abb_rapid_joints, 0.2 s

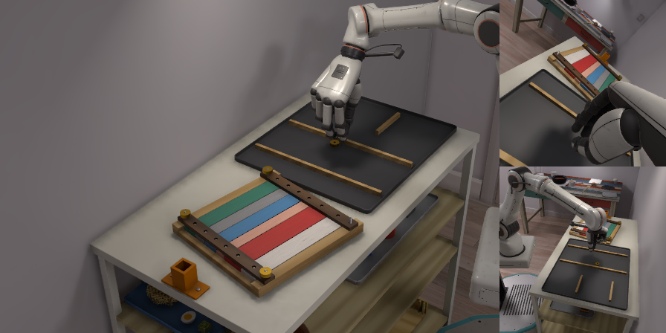R joints 28 22 88 7 97 -141, 579 -138 93, 0 -1 -100, 27 96 -1, 6, tips 22 51 177, 34 78 179, 9 78 178, -14 57 93, -30 55 84. Torso joints 378. Base. Camera 140 1529 1132, 33 -77 -55, -93 -36 -4
MoveAbsJ [28.2,22.4,87.8,6.7,96.7,-141.3], vmax, fine, tool0;
g_MoveTo 6.1;
Set_thumb [21.6,50.8,177.0];
Set_index [34.0,78.2,178.8];
Set_middle [8.8,78.2,178.1];
Set_ring [-13.9,56.9,93.5];
Set_little [-30.3,55.2,84.0];
Set_torso [378.5];
Set_base [0.0,0.0,0.0];

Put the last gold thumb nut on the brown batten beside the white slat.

MoveAbsJ [28.0,22.7,87.7,6.2,97.9,-142.0], vmax, fine, tool0;
g_MoveTo 0.0;
Set_thumb [21.6,57.8,177.0];
Set_index [33.7,73.5,177.4];
Set_middle [8.8,73.2,178.1];
Set_ring [-13.9,57.4,94.2];
Set_little [-30.0,55.3,84.4];
Set_base [0.0,0.1,0.0];
